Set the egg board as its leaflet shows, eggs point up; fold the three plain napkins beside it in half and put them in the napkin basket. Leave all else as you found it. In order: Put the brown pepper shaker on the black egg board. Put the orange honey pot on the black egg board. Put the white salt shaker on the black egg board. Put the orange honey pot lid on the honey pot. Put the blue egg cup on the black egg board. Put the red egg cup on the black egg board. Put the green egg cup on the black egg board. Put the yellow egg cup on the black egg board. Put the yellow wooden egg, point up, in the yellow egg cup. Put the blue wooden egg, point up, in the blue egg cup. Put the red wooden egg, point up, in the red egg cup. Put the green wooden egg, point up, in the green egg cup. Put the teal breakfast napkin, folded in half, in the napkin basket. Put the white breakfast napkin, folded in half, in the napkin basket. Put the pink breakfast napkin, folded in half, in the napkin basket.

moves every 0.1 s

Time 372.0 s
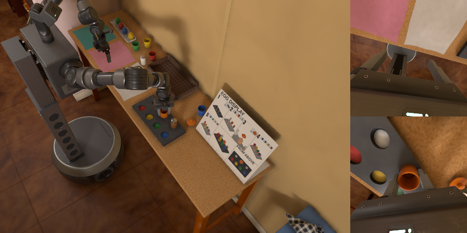C555 R484863510500600500598500522049e457748475 L391822588500600500561500421110e361719634

R500504500
R500499500
hold
hold
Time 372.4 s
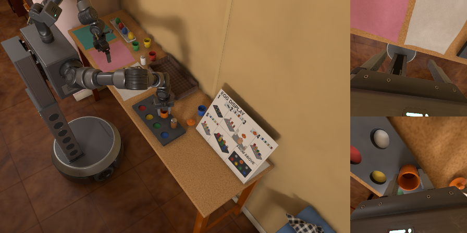C555 R484863510500600500598500522049e457748475 L391823588500600500561500421110e361719634

hold
hold
hold
R500500500500500500515
hold
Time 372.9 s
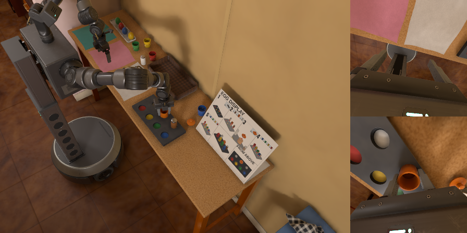C555 R484863510500600500598500522049e457748475 L391822588500600500561500421110e361719634

hold
hold
hold
hold
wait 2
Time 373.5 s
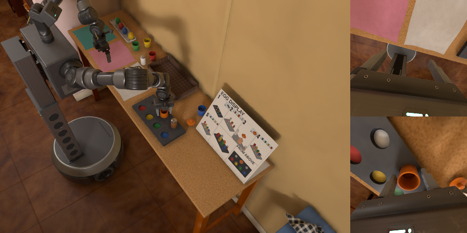C555 R484863510500600500598500522064e457748475 L391822588500600500561500421110e361719634

R500499500 L498500505
R500497500 L496499510
R500494501 L492499520
R499491501 L489499529
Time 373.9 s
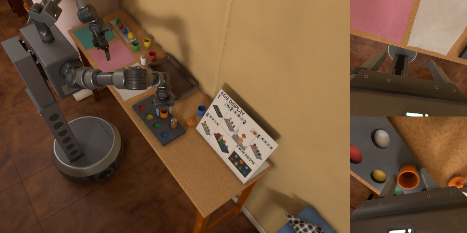C555 R484861510500600500598500522064e456748475 L389822594500600500561500421110e359718638

R499488501 L486499537
R499487500 L484498542
R500487500 L483498543e474496533
R500488500 L483498543
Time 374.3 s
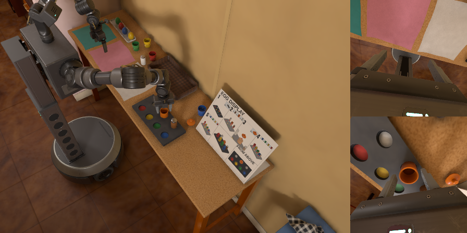C555 R484856510500600500598500522064e455745474 L382822612500600499561499421110e349717652

R500488500 L484498542
R499487499 L484498542
R498487500 L483498543
R497488500499500500497 L483498543e468502526
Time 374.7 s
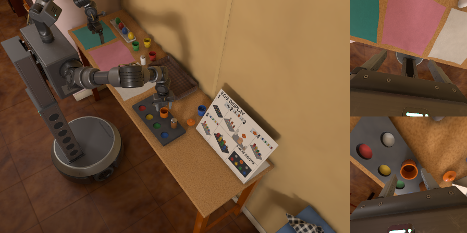C555 R484850510500600500598500522064e452741473 L375821630500600499561499421110e337718666

R497489500 L484499540e469502521
R498490499 L486499536
R498492499 L489499529
R498493500 L492498523
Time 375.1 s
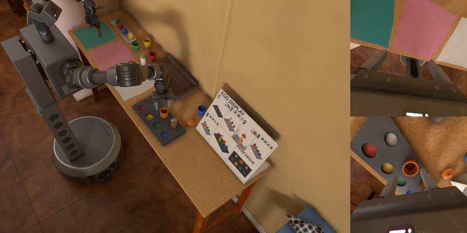C555 R482846510500600499598500522061e450739472 L369820644500600499561499421110e324720675

R499495500 L495499515
L496499509501500500500
L498500504
L500500501
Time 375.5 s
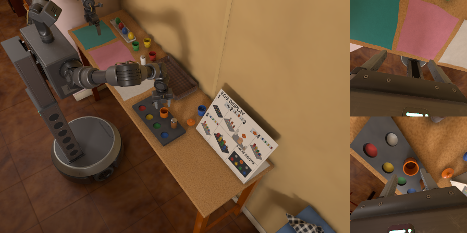C555 R482845510500600499598500522061e450738472 L368820648500600500561500421110e320721678

hold
R500499500
hold
R500499499501500499500
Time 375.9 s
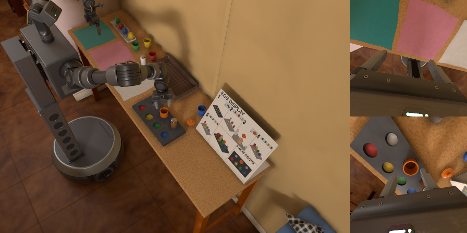C555 R482845510500600499598500522061e450738472 L368820648500600500561500421110e320721678

R500499497501501499500
R500497495501503499500
R500495492501505499500
R499494490502506498500
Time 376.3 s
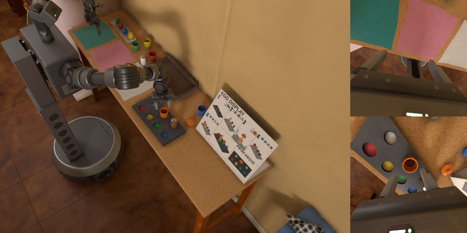C555 R483844508501600501598498518061e448738468 L368820648500600500561500421110e320721678

R499494488503507498500
R499494487503508498500
R498495487504509498500
R496496488505509498500
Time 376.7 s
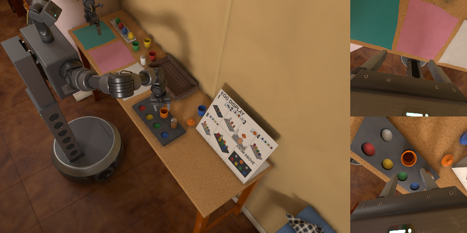C555 R482841502505600507600494504061e443740458 L368820648500600500561500421110e320721678

R495498489506509499500e485515470
R494499491506510499500e486519470
R493501495507510499500e487522473
R492503499507509500500e488525474
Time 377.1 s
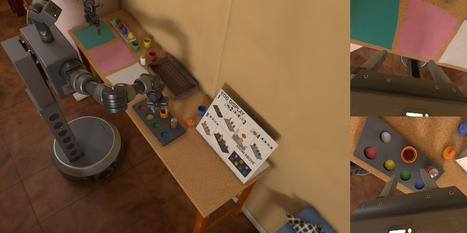C555 R479841499508598516599493489061e437748446 L368820648500600500561500421110e321721678

R491505504508508501500e490530476
R491506509508507501500e493532480
R492506514508506501500e496534483
R492505519509504501500e499535488
